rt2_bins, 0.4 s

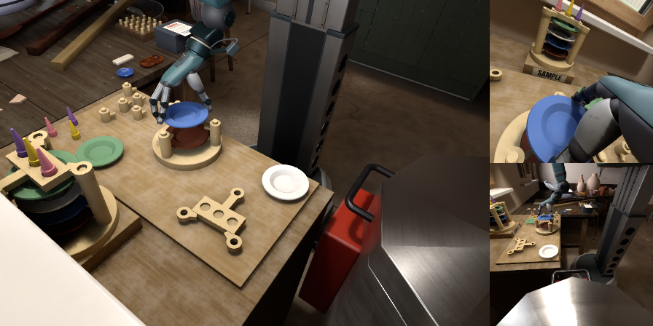R 479 -26 837, 16 23 -96, 90 -44 5, 96, tips 16 -17 121, 21 104 125, 4 101 125. Camera 912 448 1294, -60 -40 -70, -60 80 5

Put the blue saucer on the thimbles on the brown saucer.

0 128 128 109 128 128 128 16 128 128 128 128 128 128 128 128 128
